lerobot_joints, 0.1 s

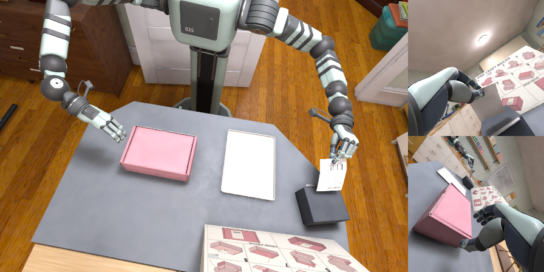R joints 117 35 31 76 -22 -45 -79, 587 -141 135, 10 33 -94, 18 92 35, 56, tips 13 5 104, 18 74 105, 3 73 105, -11 74 102. L joints 140 119 42 102 0 -8 -97, 494 531 176, 85 -15 -51, -53 -20 -82, 0, tips 12 -37 104, 14 -47 105, 5 -37 57, -8 -35 51. Torso joints 742. Base. Camera 844 199 765, -46 -9 -88, -28 96 5
{"right_j1.pos": 117.1, "right_j2.pos": 34.8, "right_j3.pos": 30.5, "right_j4.pos": 75.8, "right_j5.pos": -21.5, "right_j6.pos": -45.3, "right_j7.pos": -79.3, "right_grip.pos": 69, "right_thumb_x.pos": 12.6, "right_thumb_y.pos": 5.1, "right_thumb_z.pos": 104.2, "right_index_x.pos": 17.9, "right_index_y.pos": 73.6, "right_index_z.pos": 105.2, "right_middle_x.pos": 3.1, "right_middle_y.pos": 73.1, "right_middle_z.pos": 105.0, "right_ring_x.pos": -10.7, "right_ring_y.pos": 73.9, "right_ring_z.pos": 102.2, "left_j1.pos": 139.6, "left_j2.pos": 119.3, "left_j3.pos": 42.2, "left_j4.pos": 101.8, "left_j5.pos": 0.4, "left_j6.pos": -8.4, "left_j7.pos": -96.9, "left_grip.pos": 0, "left_thumb_x.pos": 12.4, "left_thumb_y.pos": -36.6, "left_thumb_z.pos": 104.0, "left_index_x.pos": 13.6, "left_index_y.pos": -46.6, "left_index_z.pos": 104.8, "left_middle_x.pos": 5.4, "left_middle_y.pos": -36.9, "left_middle_z.pos": 56.9, "left_ring_x.pos": -8.4, "left_ring_y.pos": -34.8, "left_ring_z.pos": 50.7, "t1.pos": 741.6, "forward.pos": 0.0, "left.pos": 0.0, "turn_left.pos": 0.0}

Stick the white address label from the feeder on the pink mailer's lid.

{"right_j1.pos": 117.0, "right_j2.pos": 34.7, "right_j3.pos": 30.6, "right_j4.pos": 75.6, "right_j5.pos": -21.5, "right_j6.pos": -45.3, "right_j7.pos": -79.3, "right_grip.pos": 70, "right_thumb_x.pos": 12.7, "right_thumb_y.pos": 4.9, "right_thumb_z.pos": 104.1, "right_index_x.pos": 17.9, "right_index_y.pos": 73.8, "right_index_z.pos": 105.1, "right_middle_x.pos": 3.1, "right_middle_y.pos": 73.3, "right_middle_z.pos": 105.0, "right_ring_x.pos": -10.6, "right_ring_y.pos": 73.7, "right_ring_z.pos": 102.2, "left_j1.pos": 138.4, "left_j2.pos": 118.6, "left_j3.pos": 45.0, "left_j4.pos": 103.2, "left_j5.pos": 2.6, "left_j6.pos": -7.1, "left_j7.pos": -94.9, "left_grip.pos": 0, "left_thumb_x.pos": 14.4, "left_thumb_y.pos": -38.6, "left_thumb_z.pos": 103.0, "left_index_x.pos": 13.3, "left_index_y.pos": -45.2, "left_index_z.pos": 104.3, "left_middle_x.pos": 5.3, "left_middle_y.pos": -36.9, "left_middle_z.pos": 57.1, "left_ring_x.pos": -8.4, "left_ring_y.pos": -34.8, "left_ring_z.pos": 50.3, "t1.pos": 741.6, "forward.pos": 0.1, "left.pos": 0.1, "turn_left.pos": 0.0}
